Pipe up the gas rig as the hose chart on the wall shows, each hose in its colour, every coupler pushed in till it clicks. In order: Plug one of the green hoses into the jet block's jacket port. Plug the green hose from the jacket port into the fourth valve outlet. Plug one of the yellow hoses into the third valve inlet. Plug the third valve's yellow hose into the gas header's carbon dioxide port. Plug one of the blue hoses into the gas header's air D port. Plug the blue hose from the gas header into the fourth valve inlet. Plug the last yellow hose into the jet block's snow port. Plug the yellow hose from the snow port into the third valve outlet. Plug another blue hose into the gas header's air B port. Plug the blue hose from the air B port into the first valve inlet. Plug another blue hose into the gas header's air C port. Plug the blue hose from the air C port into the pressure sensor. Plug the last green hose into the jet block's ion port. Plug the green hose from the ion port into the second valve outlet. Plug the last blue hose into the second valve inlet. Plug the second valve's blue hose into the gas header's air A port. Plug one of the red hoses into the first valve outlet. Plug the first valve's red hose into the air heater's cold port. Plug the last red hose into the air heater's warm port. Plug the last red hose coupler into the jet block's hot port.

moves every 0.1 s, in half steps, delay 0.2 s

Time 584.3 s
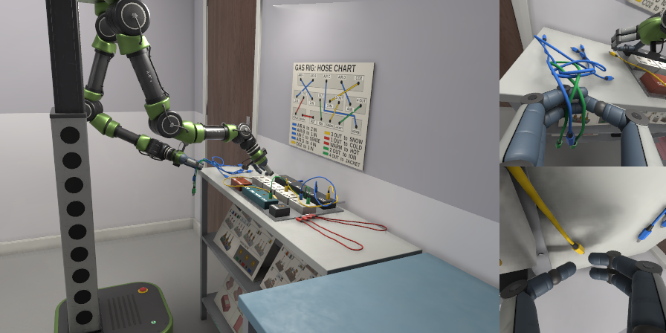C514 R519615677531577556437473572016t500483629i512516630m488516631e421552609 L447612686589540522532481407000t500504629i512498631m488497630e316551692

R498512499500502500500
R496524498
R496530500
R496528498500502500500
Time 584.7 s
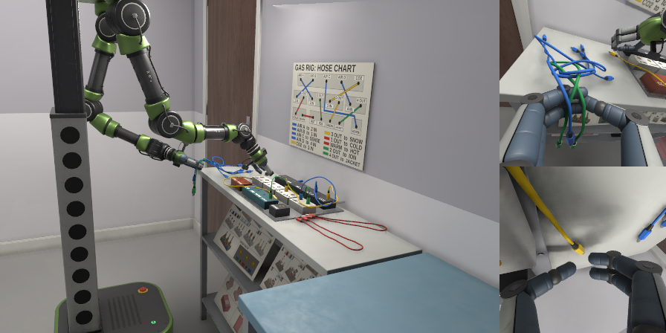C514 R519616677531577556437473573016t500483629i512516630m488516631e421552609 L447612686589540522532481407000t500504629i512498631m488497630e316551692

hold
R498508499
hold
hold
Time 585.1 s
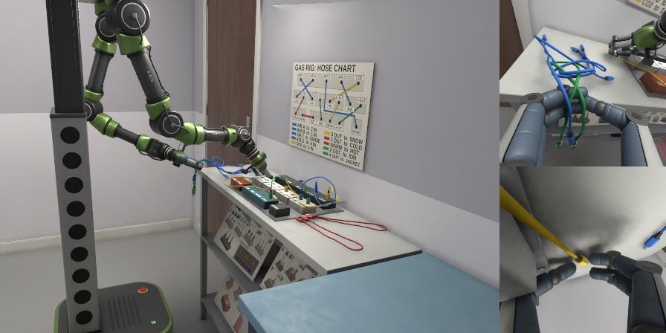C514 R518620677532577555438473573016t500483629i512516630m488516631e422551610 L447612686589540522532481407000t500504629i512498631m488497630e316551692

hold
Rt500505500i500495500m500495500
hold
Rt500505500i500495500m500495500
Rt500505500i500495500m500495500
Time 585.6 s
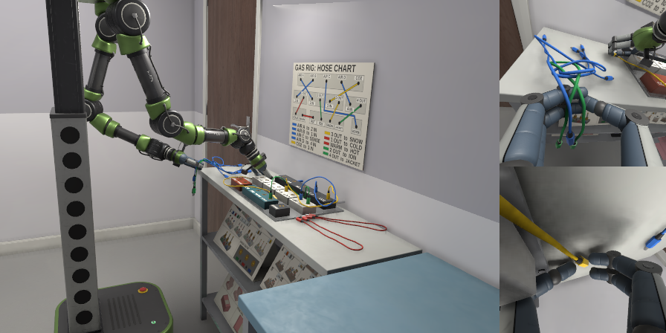C514 R518620677532577555438473573014t500483629i512515630m488515631e422551610 L447612686589540522532481407000t500504629i512498631m488497630e316551692

Rt500500499i500500499m500495500
Rt500499500i500500499m500495500
Rt500501500i500498499m500500499
Rt500504499i500497499m500500499
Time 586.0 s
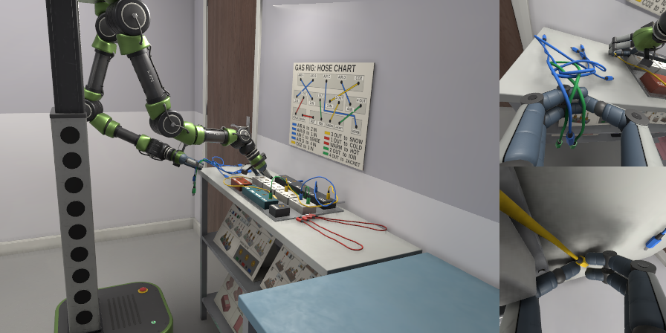C514 R518620677532577555438473573005t500488630i512512632m488509631e422551610 L447612686589540522532481407000t500504629i512498631m488497630e316551692

Rt500506497i500495499m500499498
Rt500506497i500495498
Rm500498499
Ri500494497
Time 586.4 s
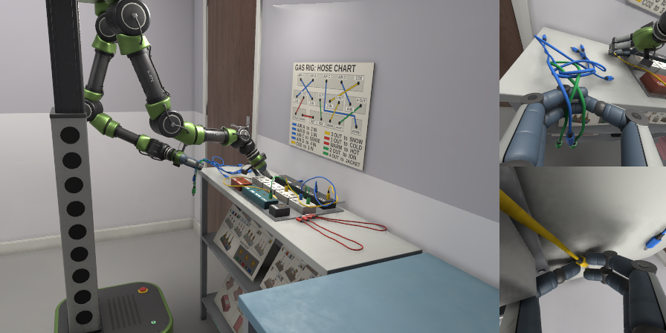C514 R518621677532577555438473573003t500489629i512512631m488507630e422551610 L447612686589540522532481407000t500504629i512498631m488497630e316551692

hold
hold
Rt500503499
hold
hold
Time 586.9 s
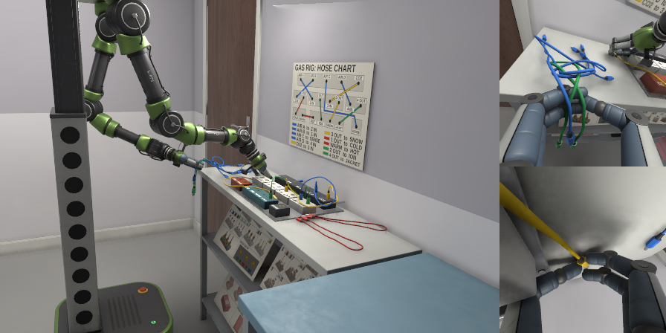C514 R518621677532577555438473573001t500490629i512512632m488506629e422551610 L447612686589540522532481407000t500504629i512498631m488497630e316551692

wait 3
R498496499
R498488499
R498478499
R498470499
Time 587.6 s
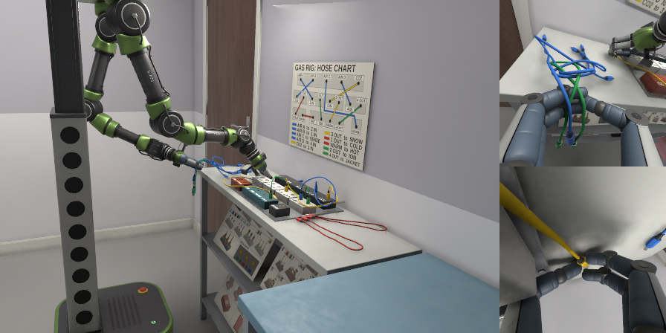C514 R518620677532577555438473573001t500490629i512512632m488506629e422551610 L447612686589540522532481407000t500504629i512498631m488497630e316551692

R498470499
hold
R500488500
hold
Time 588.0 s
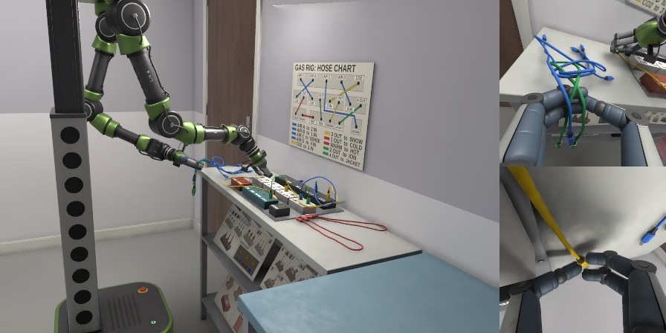C514 R518616677532577555438473573001t500490629i512512632m488506629e421552609 L447612686589540522532481407000t500504629i512498631m488497630e316551692

Ri500493496
hold
hold
hold
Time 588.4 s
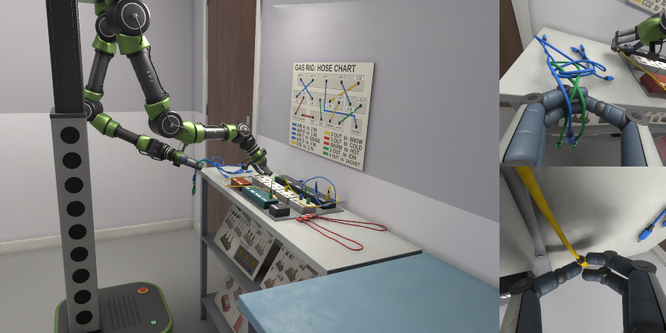C514 R518616677532577555438473573001t500490629i512512632m488506629e421552609 L447612686589540522532481407000t500504629i512498631m488497630e316551692

R499478497502502501500t500504497i500492495m500498499
R501454494504504502500t500510493i500487492m500494497
R503426490505508503500t500516488i500482488m500489493
R505408485509510505500
R509398482512514506500t500514491i500480487
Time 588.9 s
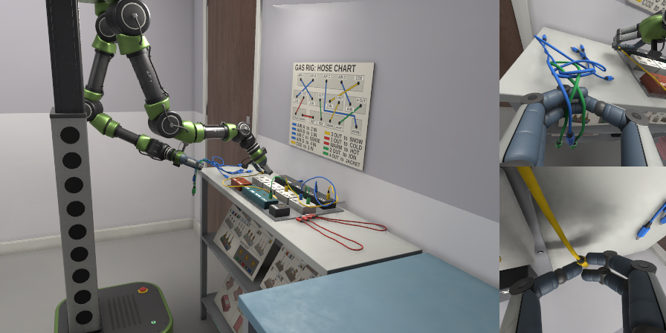C514 R519611676532577556439472574000t500492627i512512631m488503627e420552608 L447612686589540522532481407000t500504629i512498631m488497630e316551692

R511394479516518508500t500513492
R512394477518522509500m500494497
R512394477521526511500
R510394480524532515500
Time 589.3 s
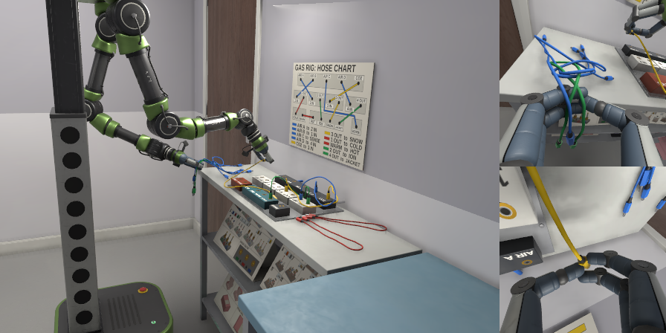C514 R520597674534574558445466576000t500493626i512513631m488500626e420552607 L447612686589540522532481407000t500504629i512498631m488497630e316551692

R507394486529538517500
R503398495535544520500t500513493i500479486m500494496
R499404502538550522500
R495412509538552522500
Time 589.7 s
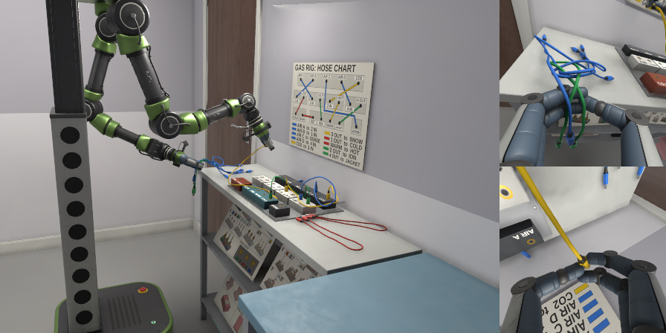C514 R522580671539569561462452579000t500493627i512512632m488499626e422552607 L447612686589540522532481407000t500504629i512498631m488497630e316551692

R492420512538552522500i500478485
R490424515540552523500
R489428517540552523500
R490432520540552523500
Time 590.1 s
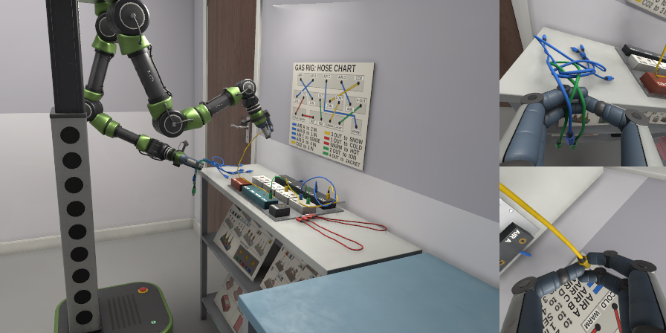C514 R522565672549561562491433573000t500494627i512513632m488499627e424551608 L447612686589540522532481407000t500504629i512498631m488497630e316551692

R489434521540552523500
R489436521540552523500i500477484
R488438523540552523500
R487440525542552524500
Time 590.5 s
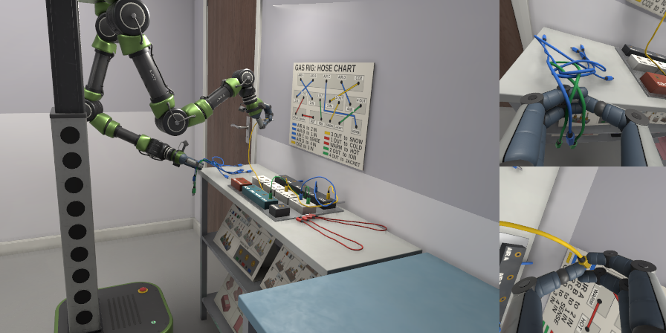C514 R521554675560554559520419554000t500494627i512513632m488499627e427550611 L447612686589540522532481407000t500504629i512498631m488497630e316551692

R486440527542552524500
R486440527542550524500t500509496i500479485m500496497
R485440529542550524500t500505499i500482487m500498499
R485440529543550526500t500502501i500484489m500501500
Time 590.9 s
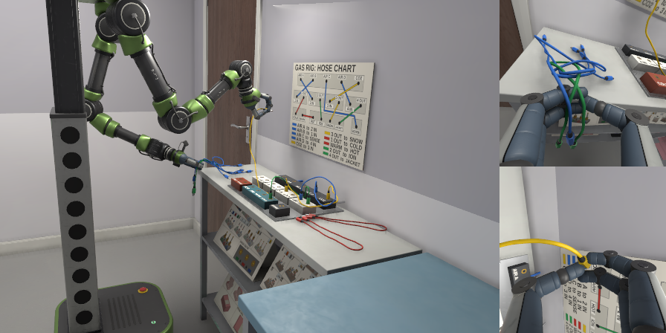C514 R520544679570550551543413525000t500494627i512513632m488499627e429548614 L447612686589540522532481407000t500504629i512498631m488497630e316551692

R485440529541550530500
R485440529540548532500t500504499
R485438529539546533500
R485438529539546533500
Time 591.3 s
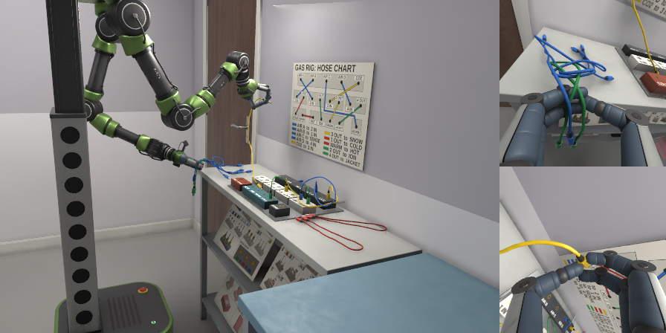C514 R518534684577549541558419490000t500492629i512512632m488501628e431546618 L447612686589540522532481407000t500504629i512498631m488497630e316551692

R485438529540546536500
R486438531540544536500
R487438529542544537500
R487438529542544537500
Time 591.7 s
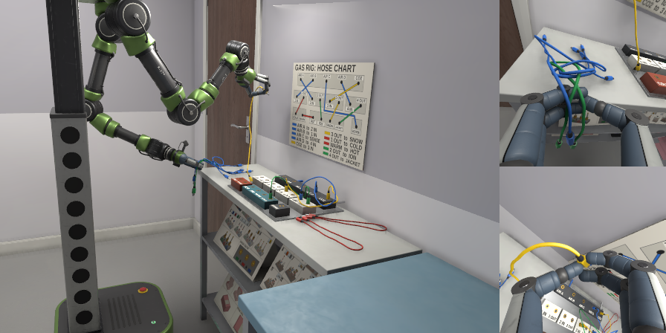C514 R516524688576556532564436458000t500492630i512512632m488501628e436541624 L447612686589540522532481407000t500504629i512498631m488497630e316551692

R486438527543542535500
R486438527544542536500
R487442525544538533500
R491458518533528524500
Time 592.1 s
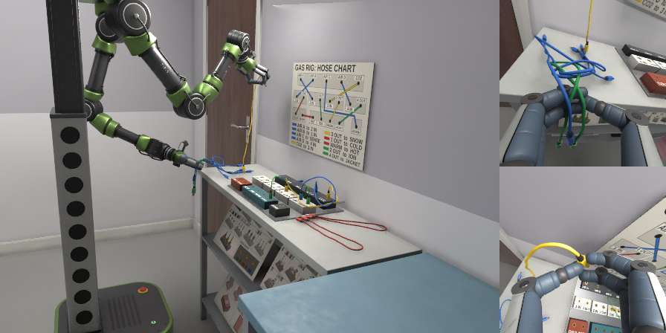C514 R514513694570566527559467427000t500492630i512512632m488501628e442535630 L447612686589540522532481407000t500504629i512498631m488497630e316551692

hold
hold
hold
hold
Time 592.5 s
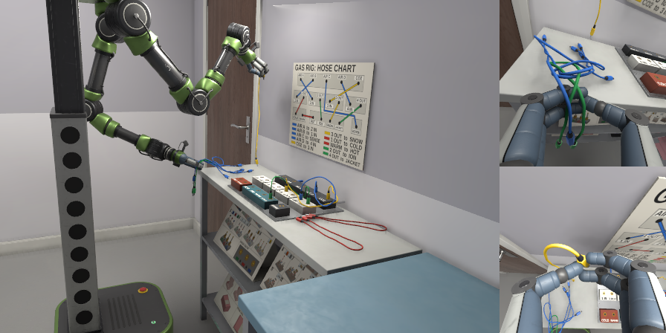C514 R512507697566570528550487414000t500492630i512512632m488501628e443533631 L447612686589540522532481407000t500504629i512498631m488497630e316551692

hold
hold
R497498496
hold
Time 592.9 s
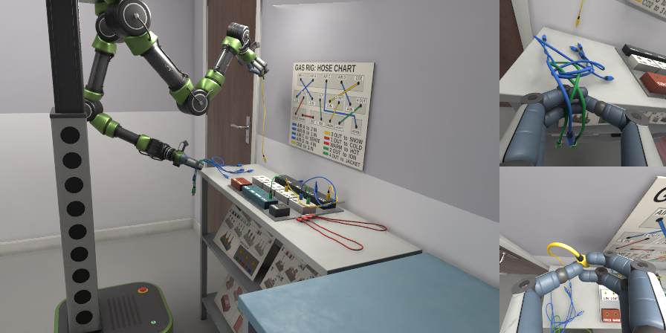C514 R512507697566569529550488414000t500492630i512512632m488501628e443533631 L447612686589540522532481407000t500504629i512498631m488497630e316551692

hold
hold
hold
hold
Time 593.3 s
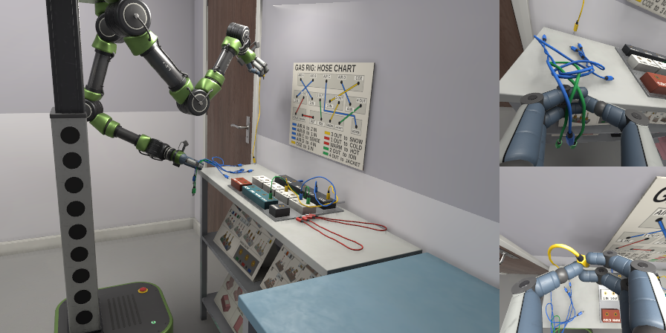C514 R512507697566569529550488414000t500492630i512512632m488501628e443533631 L447612686589540522532481407000t500504629i512498631m488497630e316551692

hold
hold
hold
hold
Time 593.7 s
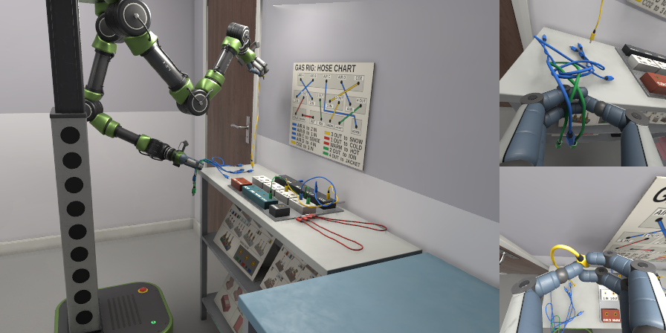C514 R512507697566569529550488414000t500492630i512512632m488501628e443533631 L447612686589540522532481407000t500504629i512498631m488497630e316551692

hold
hold
hold
hold
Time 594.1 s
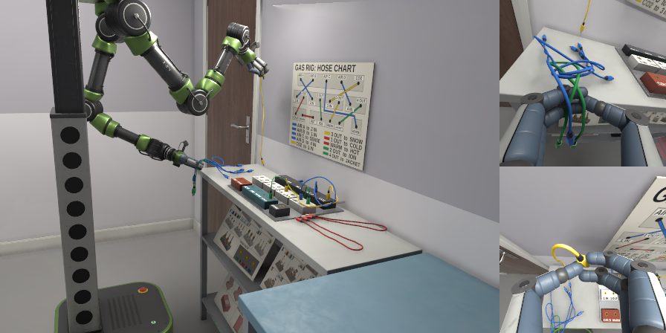C514 R512507697566569529550488414000t500492630i512512632m488501628e443533631 L447612686589540522532481407000t500504629i512498631m488497630e316551692

hold
hold
hold
hold
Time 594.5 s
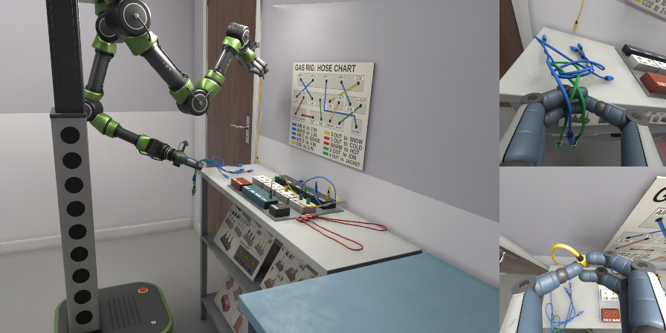C514 R512507697566569529550488414000t500492630i512512632m488501628e443533631 L447612686589540522532481407000t500504629i512498631m488497630e316551692

hold
hold
hold
hold
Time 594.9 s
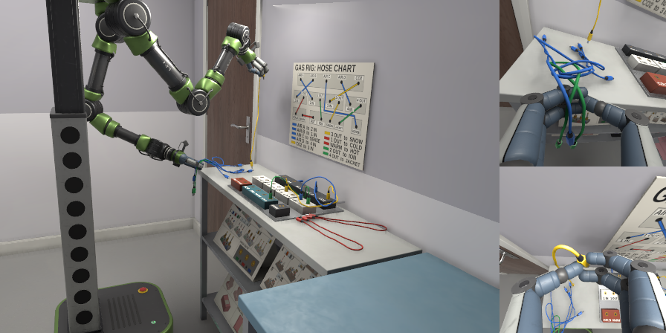C514 R512507697566569529550488414000t500492630i512512632m488501628e443533631 L447612686589540522532481407000t500504629i512498631m488497630e316551692

hold
hold
hold
hold
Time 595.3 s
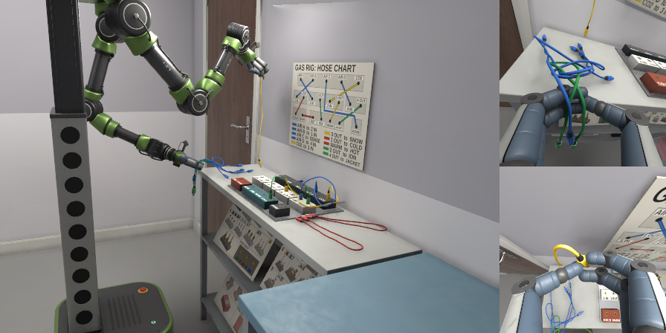C514 R512507697566569529550488414000t500492630i512512632m488501628e443533631 L447612686589540522532481407000t500504629i512498631m488497630e316551692

hold
hold
hold
hold
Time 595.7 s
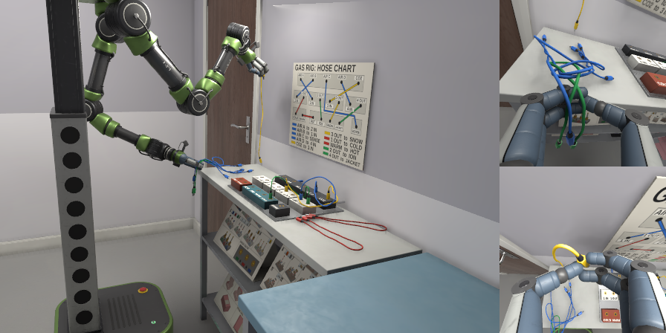C514 R512507697566569529550488414000t500492630i512512632m488501628e443533631 L447612686589540522532481407000t500504629i512498631m488497630e316551692

hold
hold
hold
hold
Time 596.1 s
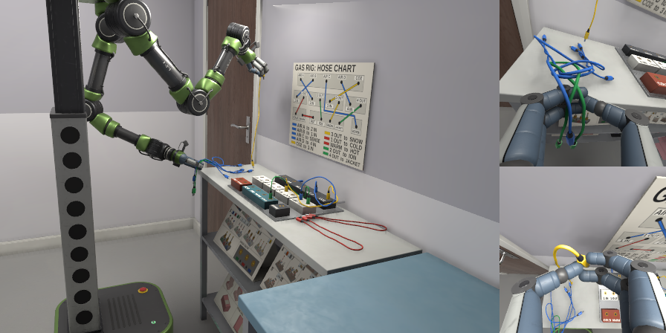C514 R512507697566569529550488414000t500492630i512512632m488501628e443533631 L447612686589540522532481407000t500504629i512498631m488497630e316551692

hold
hold
hold
hold
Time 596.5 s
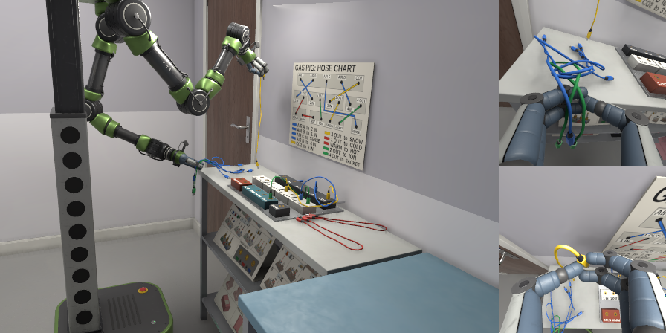C514 R512507697566569529550488414000t500492630i512512632m488501628e443533631 L447612686589540522532481407000t500504629i512498631m488497630e316551692

hold
hold
hold
hold
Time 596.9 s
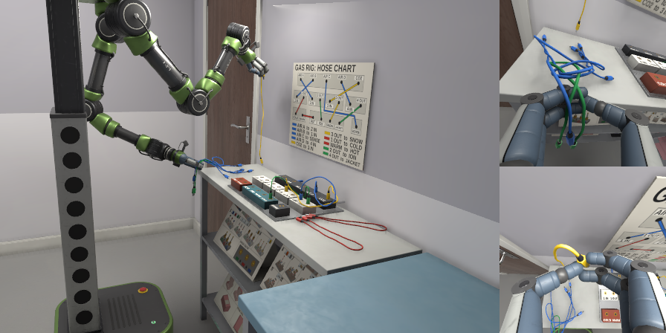C514 R512507697566569529550488414000t500492630i512512632m488501628e443533631 L447612686589540522532481407000t500504629i512498631m488497630e316551692

hold
hold
hold
hold
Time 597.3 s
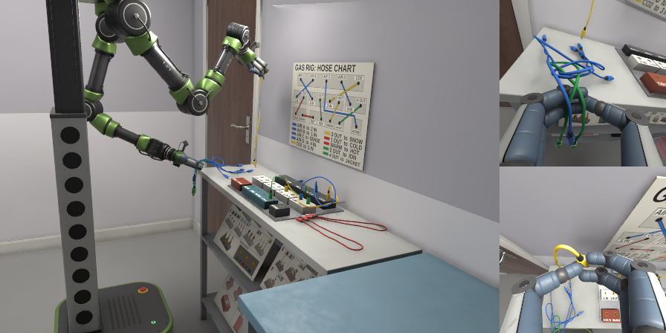C514 R512507697566569529550488414000t500492630i512512632m488501628e443533631 L447612686589540522532481407000t500504629i512498631m488497630e316551692

hold
hold
hold
hold
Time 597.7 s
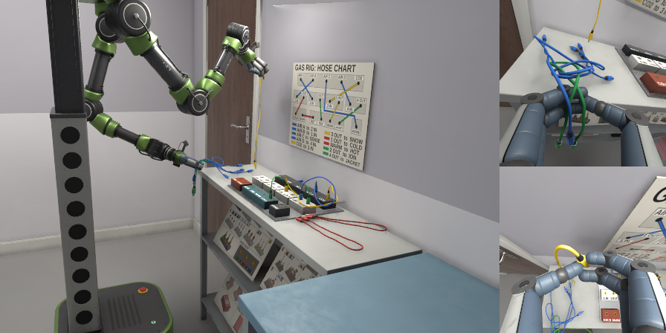C514 R512507697566569529550488414000t500492630i512512632m488501628e443533631 L447612686589540522532481407000t500504629i512498631m488497630e316551692

hold
hold
hold
hold
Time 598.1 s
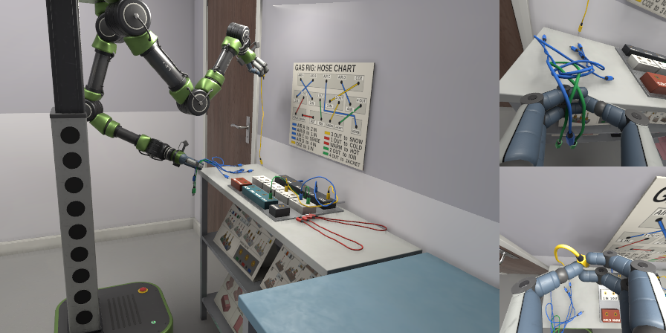C514 R512507697566569529550488414000t500492630i512512632m488501628e443533631 L447612686589540522532481407000t500504629i512498631m488497630e316551692

hold
hold
hold
hold
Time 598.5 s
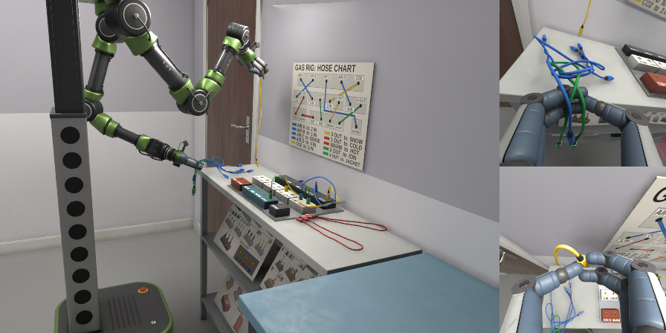C514 R512507697566569529550488414000t500492630i512512632m488501628e443533631 L447612686589540522532481407000t500504629i512498631m488497630e316551692

hold
hold
hold
hold
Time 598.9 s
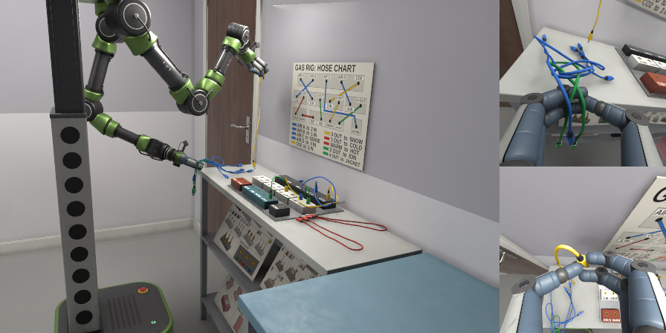C514 R512507697566569529550488414000t500492630i512512632m488501628e443533631 L447612686589540522532481407000t500504629i512498631m488497630e316551692

hold
hold
hold
hold
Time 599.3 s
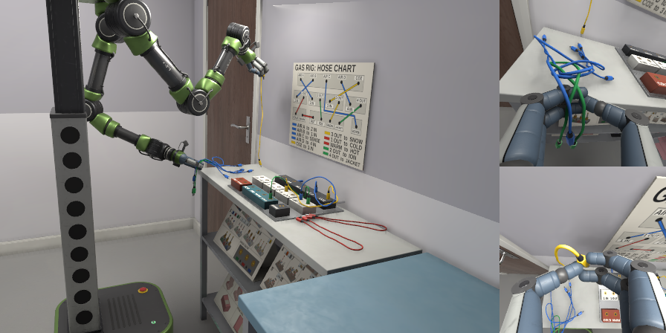C514 R512507697566569529550488414000t500492630i512512632m488501628e443533631 L447612686589540522532481407000t500504629i512498631m488497630e316551692

hold
hold
hold
hold
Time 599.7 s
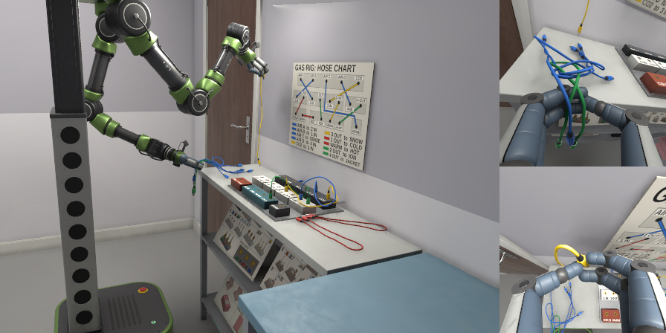C514 R512507697566569529550488414000t500492630i512512632m488501628e443533631 L447612686589540522532481407000t500504629i512498631m488497630e316551692

hold
hold
hold
hold
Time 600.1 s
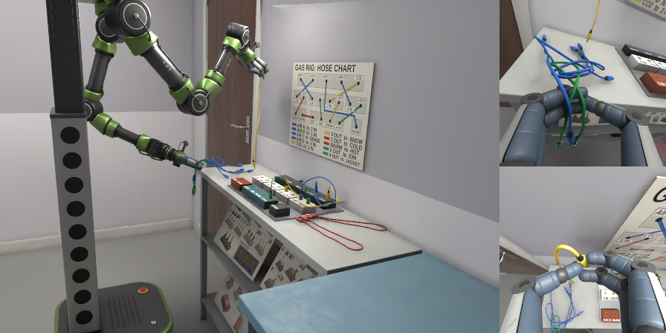C514 R512507697566569529550488414000t500492630i512512632m488501628e443533631 L447612686589540522532481407000t500504629i512498631m488497630e316551692

hold
hold
hold
hold
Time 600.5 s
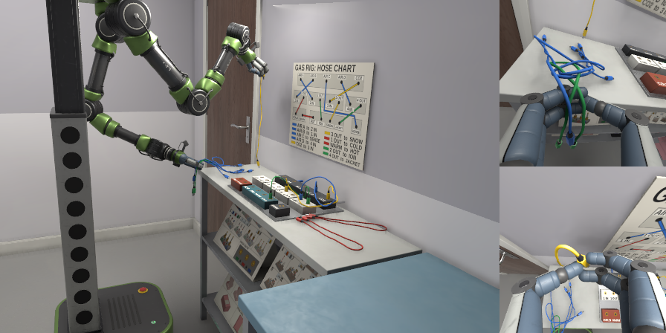C514 R512507697566569529550488414000t500492630i512512632m488501628e443533631 L447612686589540522532481407000t500504629i512498631m488497630e316551692

hold
hold
hold
R504514488495500502500
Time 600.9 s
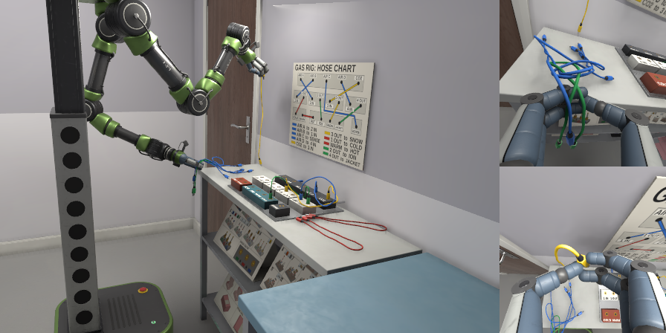C514 R512507697566569529550488414000t500492630i512512632m488501628e443533631 L447612686589540522532481407000t500504629i512498631m488497630e316551692

R514532478491498504500
R529548461487496509500
R542556445486494513500
R551556432489496517500
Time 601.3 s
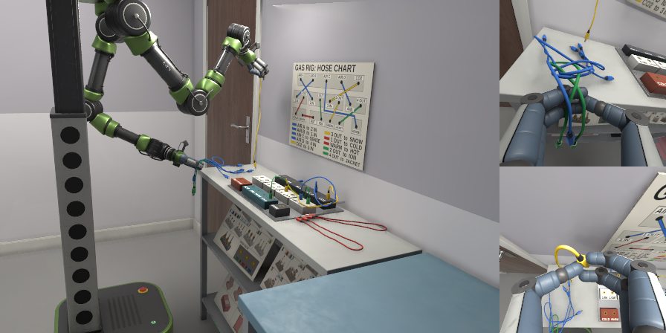C514 R513509696565571527551486415000t500492630i512512632m488501628e443534631 L447612686589540522532481407000t500504629i512498631m488497630e316551692

R556552425494496517500
R558548422499498515500
R558544422503500513500
R559542420506502510500
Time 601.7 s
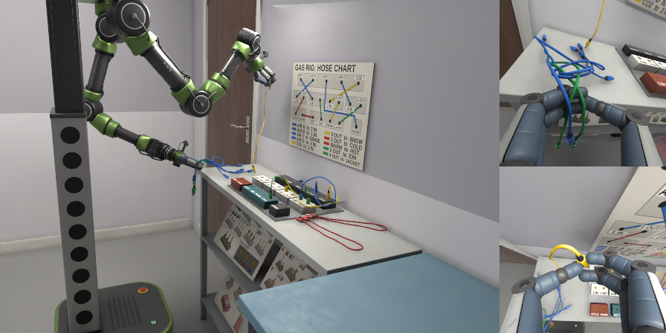C514 R522520685558578524554485417000t500492630i512512632m488501628e448534623 L447612686589540522532481407000t500504629i512498631m488497630e316551692

R557540419507504508500
R553542417510504507500
R547546416510504507500
R539550414511504505500
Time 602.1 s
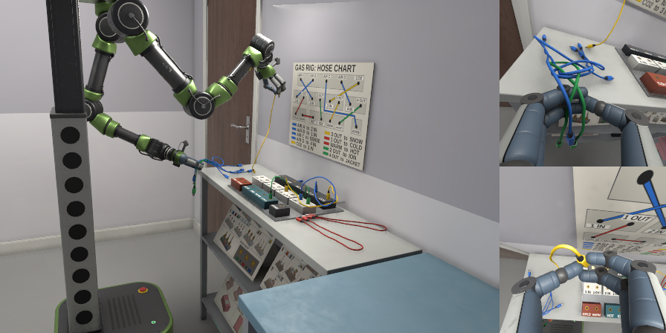C514 R531526674554580526555490417000t500492630i512512632m488501628e450535617 L447612686589540522532481407000t500504629i512498631m488497630e316551692

R533554413512506504500
R524558413512508504500
R519562413514508503500
R514564415514508503500
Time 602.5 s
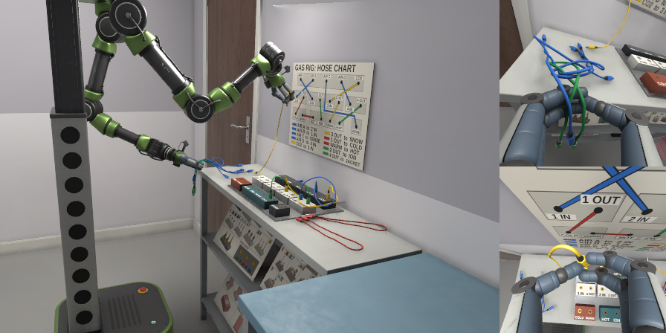C514 R538534660551581530553497415000t500492630i512512632m488501628e451537608 L447612686589540522532481407000t500504629i512498631m488497630e316551692

R510566415515510501500
R507566416513510500500
R507566416513510500500
R505564415513510500500
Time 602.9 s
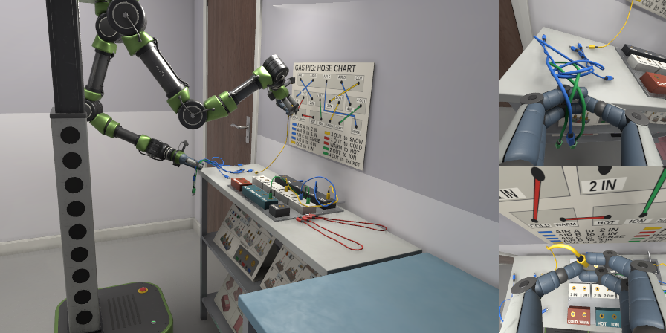C514 R541545646551579534549505413000t500492630i512512632m488501628e446542599 L447612686589540522532481407000t500504629i512498631m488497630e316551692

R506564413513512500500
R506562413513512497500
R507562412511512497500
R507558412511510497500
